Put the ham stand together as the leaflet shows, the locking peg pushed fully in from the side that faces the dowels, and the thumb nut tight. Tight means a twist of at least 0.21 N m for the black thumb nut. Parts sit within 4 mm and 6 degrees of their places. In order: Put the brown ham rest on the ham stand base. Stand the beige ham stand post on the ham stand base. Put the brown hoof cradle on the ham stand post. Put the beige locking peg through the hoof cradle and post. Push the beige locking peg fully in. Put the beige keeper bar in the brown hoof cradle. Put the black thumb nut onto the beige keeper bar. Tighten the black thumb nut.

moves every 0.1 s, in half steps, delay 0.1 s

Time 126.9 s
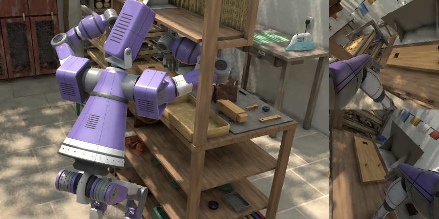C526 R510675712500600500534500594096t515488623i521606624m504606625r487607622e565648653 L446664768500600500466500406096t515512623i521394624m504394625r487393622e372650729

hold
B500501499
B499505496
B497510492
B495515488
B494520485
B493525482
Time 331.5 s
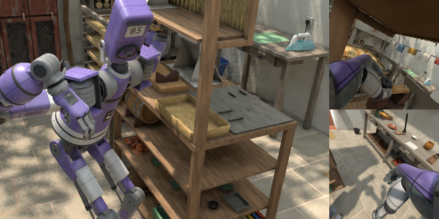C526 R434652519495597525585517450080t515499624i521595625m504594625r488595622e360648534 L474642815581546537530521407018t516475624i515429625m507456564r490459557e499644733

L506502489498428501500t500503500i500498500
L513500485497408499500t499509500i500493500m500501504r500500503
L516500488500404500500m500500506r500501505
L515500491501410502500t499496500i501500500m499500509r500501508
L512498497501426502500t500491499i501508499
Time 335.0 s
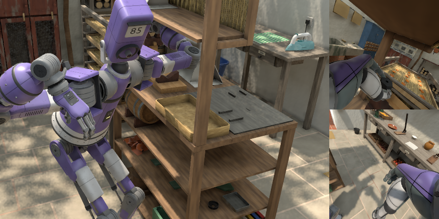C526 R434652519495597525585517450080t515499624i521595625m504594625r488595622e360648534 L475642814505545589596521484018t515476624i515430625m506456574r490460566e537653709

L494502501498530501500m500500497r500500497
L490502502499550498500t501476493i503524492m500500497r500500497
L489502505500566500500m500500497
L490500507501574502500t501477493i504523493m500500497r500499497
L490500507500574500500t501480494i504521494m500500497
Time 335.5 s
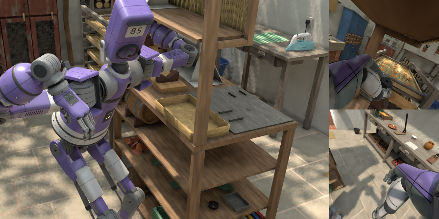C526 R434652519495597525585517450080t515499624i521595625m504594625r488595622e360648534 L475642814536546581585520451015t516474624i515431625m506456569r490460561e530651716

L491500509502574499500t500482495i503519495m500500497r500499497
L491500509502574499500t500484495i503517495m500500497r500499497
L492500506500564500500t499485496i502516496
L494500505499548498500t500489497i502512497
L498500501499526498500t500496499i500504499m500500501r500500501
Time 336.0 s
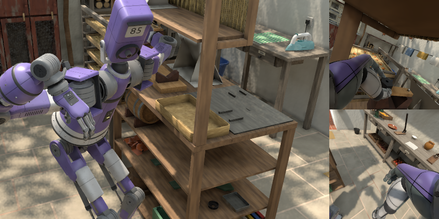C526 R434652519495597525585517450080t515499624i521595625m504594625r488595622e360648534 L474642815577546544539521410016t516474624i515431625m506456564r490458556e504646732

L499500498500504500500t500501500i500499500
L500500496500484500500i500499500
L499500494500468500500t500502500i500499500
L505500491500442500500t500502500i500498500
L509502487500416500500t500506500i500495500m500500502r500501502
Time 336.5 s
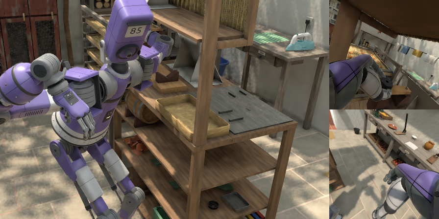C526 R434652519495597525585517450080t515499624i521595625m504594625r488595622e360648534 L474642814577546545540521411019t515476624i515429625m506456565r490458557e504646731

L516502486498406501500t500508500i500494500m500500505r500501505
L517502490498406501500t500499500i501502500m500500509r500502508
L514500496500420500500t500495500e576522431
L512496501501436502500i500505500e543516456
L511496504502458504500t500496500i500504500e522504476
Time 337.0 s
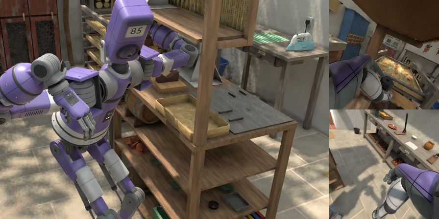C526 R434652519495597525585517450080t515499624i521595625m504594625r488595622e360648534 L475643813524546585591519464022t515479624i515427625m506457573r490460565e534652713

L508496503502480504500t500497500
Lt500488497i501512497m500500498r500499498
Lt502479494i503521493m500500497r500500497
Lt502477493i503524492m500500497
Lt502476493i503524493m500500497r500500497
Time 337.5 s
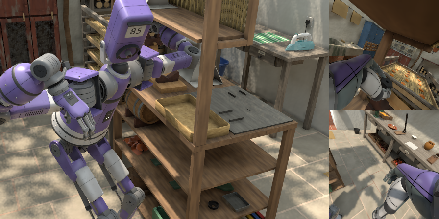C526 R434652519495597525585517450080t515499624i521595625m504594625r488595622e360648534 L475642814506546589596521482016t515474624i515431625m506456572r490460564e537653710

Lm500500497r500500497
L496500502500512500500m500500497
L494500501499526498500t502479494i504521494m500500497r500499497
L490502502499544498500t501484495i503517495m500500497
L488502503500562500500t500488497i502513497m500500497r500499497
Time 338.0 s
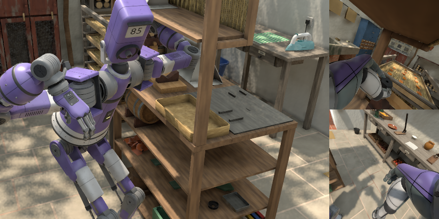C526 R434652519495597525585517450080t515499624i521595625m504594625r488595622e360648534 L475642814515546587594520474015t516474624i515431625m507456568r490460560e536652711

L489500505501572502500t499490497i501511497m500500497r500499498
L491498509503576501500r500499498
L491498509502576499500m500499498r500499499
L491500509500574500500t500484496i502515496r500499499
L492500506500562500500t502477493i504522493
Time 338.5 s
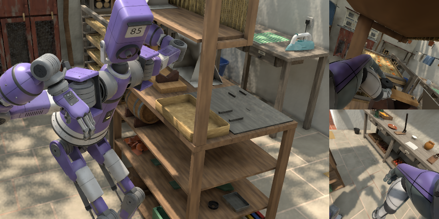C526 R434652519495597525585517450080t515499624i521595625m504594625r488595622e360648534 L475642815563546562560521423017t515475624i515431625m507456564r490458556e516648726

L493500503499548498500t501479494i503519494
L496500502499528498500t500492498i501508498
L497500499500508500500t500501500i499500500
L498500496500488500500t500502500i500499500
L499500494500472500500t500502500i500498500
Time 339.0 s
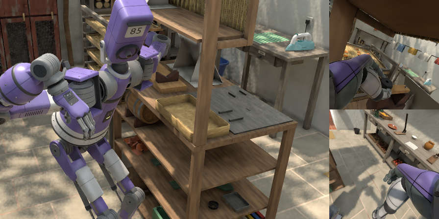C526 R434652519495597525585517450080t515499624i521595625m504594625r488595622e360648534 L474642815581546536530521407018t515475624i514431625m507455563r490457556e498646733

L505500491500446500500t500502500i500498500
L509500487500420500500t500505500i500496500m500500501r500501501
L516502486500406500500t500507500i501494500m500501505r500502505
L517504490497404499500t500500501i501501500m500501511r500502510
L515500495498414501500t500495500i501500500
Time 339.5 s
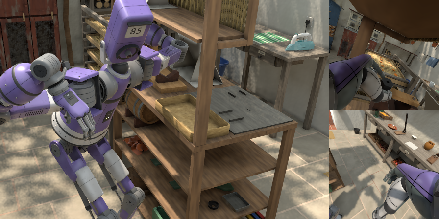C526 R434652519495597525585517450080t515499624i521595625m504594625r488595622e360648534 L474642814550546573574520436026t515481624i515425625m507456565r490458557e524650721

L513496499502434504500t500494500i500499500
L511496504502456504500t500498500i500499500
L506496504501476502500t500494499i500508499m500500499r500500499
Lt501485497i502517497m500500497r500500497
L500500500500500500500t502477493i503524493
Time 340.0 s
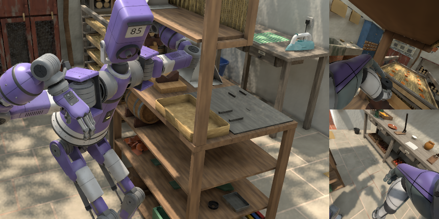C526 R434652519495597525585517450080t515499624i521595625m504594625r488595622e360648534 L475642814506546589596521483020t515477624i515427625m507456574r490459566e537652710

L498502501500512500500t502477493i503521494m500500497r500500497
L494502501500526500500t502476492i503523493m500500497r500500497
L492502502500544500500t501477493m500500497
L489502505500562500500m500500497r500499497
L488500508500572500500m500500497
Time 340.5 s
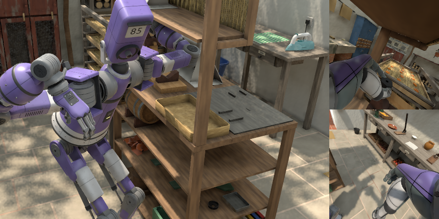C526 R434652519495597525585517450080t515499624i521595625m504594625r488595622e360648534 L475642814521546586592520466015t516473624i516431625m507456569r490459561e534651712

L490500507500574500500
L493500508503574501500m500500497r500499497
L493500508502574499500
L493500508500566500500
L494500505500552500500t501479494i503520494m500499499r500499499
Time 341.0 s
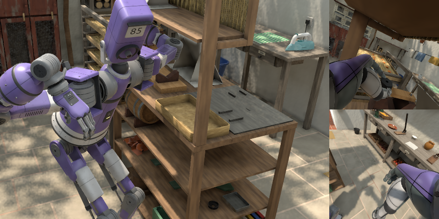C526 R434652519495597525585517450080t515499624i521595625m504594625r488595622e360648534 L475642815570546555551521417015t516474624i516431625m507456564r490458557e511648729

L496500502500532500500t500490498i501509498
L500500500500510500500t500501500i499500500m500500501r500500501
L501500497500490500500t500501500i500499500r500501501
L500500496500474500500t500501500i500498500
L503500492500450500500t500502500
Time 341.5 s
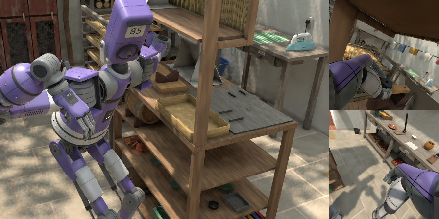C526 R434652519495597525585517450080t515499624i521595625m504594625r488595622e360648534 L474642815580546538532521408018t516475624i515429625m507456564r490457557e500646733

L508500488500422500500t500504500i500497500
L516502486500408500500t500509500i500493500m500501504r500501504
L516504488498404501500t499505500i499497500m500501509r500502508
L515502493498414501500t499495500i499504500r500502508
L513496499501430502500t500494500i500504500
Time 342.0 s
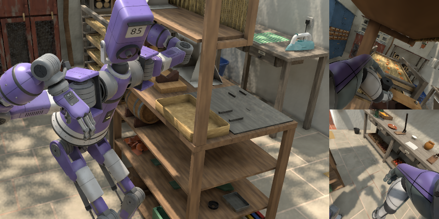C526 R434652519495597525585517450080t515499624i521595625m504594625r488595622e360648534 L474643813539547580583519448028t516483624i515423625m507457569r490459561e529650717

L511494504504454503500t500494500i500504500r500500502
L506496504504474503500t500497500i500504500
L504498503501488502500t500501500
L501498502500498500500t500497500
L498500501500510500500t501487497i502511497m500499498r500500498
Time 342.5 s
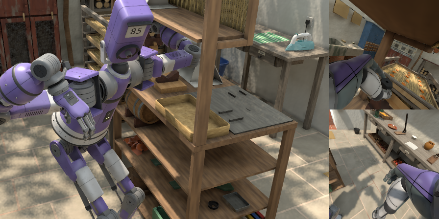C526 R434652519495597525585517450080t515499624i521595625m504594625r488595622e360648534 L475642814505546589596521484019t515477624i515430625m507457574r490460566e537651709

L496502500498524501500t502478494i503520494m500500497r500500497
L492504502497540499500t502476492i503523492m500500497
L488502503499558498500t501476492i503524492m500500497r500500497
L489500505500572500500m500500497r500500497
L490500507503574501500i504523493m500500497
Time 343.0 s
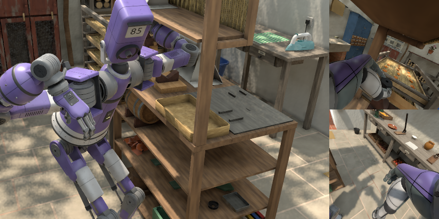C526 R434652519495597525585517450080t515499624i521595625m504594625r488595622e360648534 L475642814530546583588520457015t516474624i515431624m507457570r490460563e532650714

L491500509502574499500m500500497r500499497
L491500509500576500500
L493500508500568500500t500478493i503522493m500500497r500499497
L494500505500556500500t500479494i503521494m500500497
L496500502500536500500t500489498i502511498m500500499r500500499
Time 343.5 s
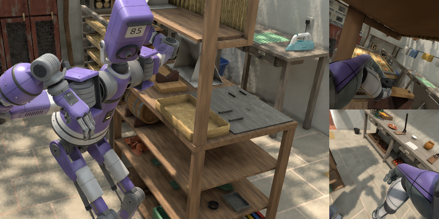C526 R434652519495597525585517450080t515499624i521595625m504594625r488595622e360648534 L474642815574546548544521413015t516474624i515431625m507457566r490459558e506648731

Lt501500500i501500500m500500502r500500501
L501500497499494498500t500501500i500499500
L500500496499478498500t500501500i500499500
L501500493500456500500t500501500i500499500
L506500489500428500500t500502500i500498500
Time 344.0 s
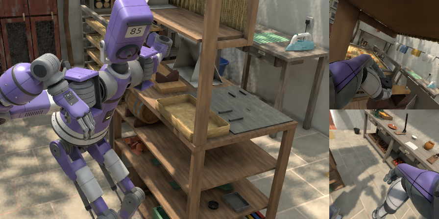C526 R434652519495597525585517450080t515499624i521595625m504594625r488595622e360648534 L474642814578546542537520409018t516476624i515429625m507457566r490459558e502647732

L513502485500408500500t500509500i500492500m500500503r500501503
L518504487498402501500t500510499m500500505r500501505
L516502492498412501500t499507500m499500506r500501506
L513498499501428502500t499501500i501500500e561510441
L511494504502448504500t500497500m500500503r500500503
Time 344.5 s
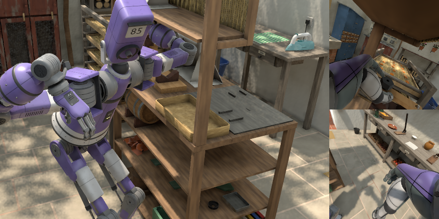C526 R434652519495597525585517450080t515499624i521595625m504594625r488595622e360648534 L475643813529546584589519459032t515485624i515421625m507457571r490460563e533650714

L508494503502470504500t501489499i501509499m500500501r500500501
L504498503501488502500t500499500i500501500m500500501r500500501
Lt500501500
L500500500i499497501
hold
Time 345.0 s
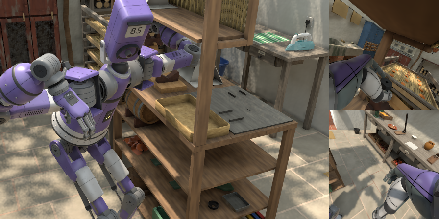C526 R434652519495597525585517450080t515499624i521595625m504594625r488595622e360648534 L475642814506546589596521483026t515481624i515424625m506457574r490460566e537651709

hold
L500502500500498500500t500499500i500501500
L501502502500494500500t500492500i501508499m500500499r500500499
Lt500498501i500503500m500500501r501500500
Lt500494500i500507500m500500501
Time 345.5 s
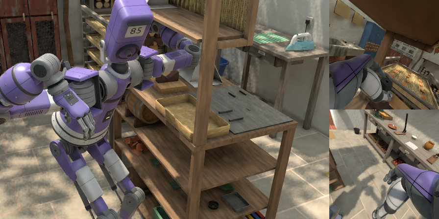C526 R434652519495597525585517450080t515499624i521595625m504594625r488595622e360648534 L475642814504546589597521485022t515479624i515427625m506457573r490460565e537651709

Li500499500r500500501
Lt500495500i500499500
Lt500496500
Lt500498499i500504499
Lt501486496i502517496m500500497r500500498
Lt502474491i503528491r500500497
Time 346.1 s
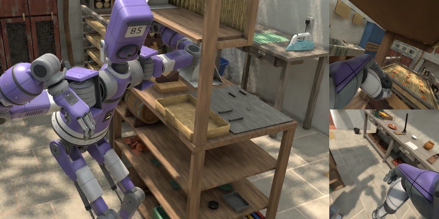C526 R434652519495597525585517450080t515499624i521595625m504594625r488595622e360648534 L475642814504546589597521485018t515475624i515427625m506457575r490460566e537651709

Lt502473491m500500497
L499500498500502500500t502472490i504526491m500500497r500500497
L497502499500514500500t503471490i505527491m500500497r500500497
L494502501499526498500i505528490m500500497
L492502502500538500500t502469488i504530489m500500497r500500497
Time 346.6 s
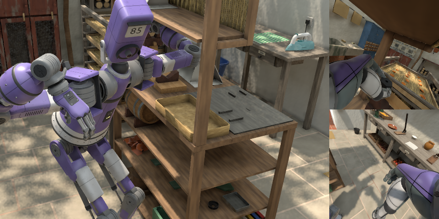C526 R434652519495597525585517450080t515499624i521595625m504594625r488595622e360648534 L475642814507546589596521481014t516473624i516431625m506457570r490460562e537650709

L492500502500546500500m500500497
L493500503500550500500m500500497r500499497
L493500503500550500500m500500497
L495500503500544500500
L495500503500540500500t502468487m500499498r500499498
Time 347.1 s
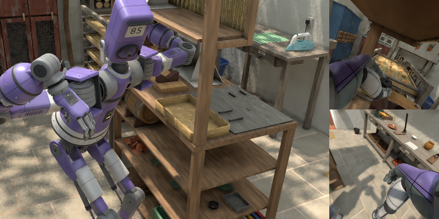C526 R434652519495597525585517450080t515499624i521595625m504594625r488595622e360648534 L475642814541546579581521445014t516473624i515431625m506457565r490459558e528650718

L495500504500538500500
L495500504500538500500
L495500504500538500500
L495500504500538500500
L495500504499536498500
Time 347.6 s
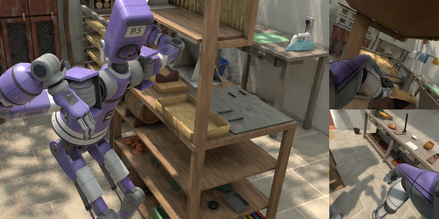C526 R434652519495597525585517450080t515499624i521595625m504594625r488595622e360648534 L474642815565546560557521421015t516473624i515431625m506456563r490458556e515648727

L495500504499536498500
L497500504500536500500
L497500504500534500500
L499500503500522500500t500468487i505530488m500499500r500499500
hold
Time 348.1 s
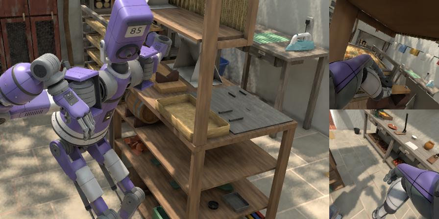C526 R434652519495597525585517450080t515499624i521595625m504594625r488595622e360648534 L474642815581546536529521407015t517473624i515431625m506456563r490458556e498646733

hold
hold
Lt503484493i494507498
Lt505487495i495503500
L494502501i496505499
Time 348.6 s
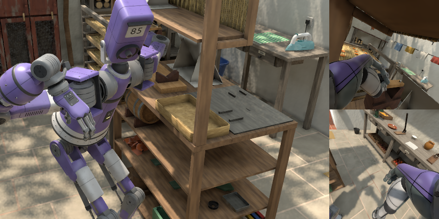C526 R434652519495597525585517450080t515499624i521595625m504594625r488595622e360648534 L475642814583546532525521406000t513455618i523454618m506455563r490457556e496646734

L496508500t506490497
L496510497t506495499i499502500m500500499
L500510496t506498501i498498502
L501510493t506505502i498492503
L503510492t505514504i496480506m500502508r500502507
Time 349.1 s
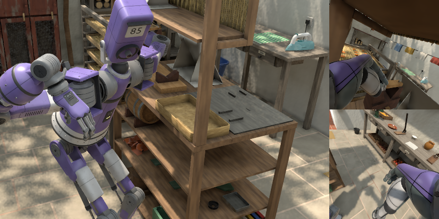C526 R434652519495597525585517450080t515499624i521595625m504594625r488595622e360648534 L475641813583546533526522406000t509457620i518453620m506455562r490457556e497646733

L504508494i496478505
L504506498t503509502i495478504m500501507
Li496481503m500500503r500501505
Li496483502m500500502
L499502503500500500500i496483502m500500502
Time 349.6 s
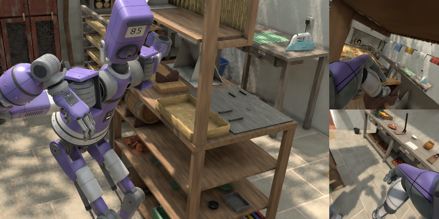C526 R434652518495597525585517450080t515499624i521595625m504594625r488595622e360648534 L476641810583546533525522406007t515470624i516439625m506457571r490459563e499646733

Lm500500502
Li497485501m500500502
Li497487501
hold
Li497489501
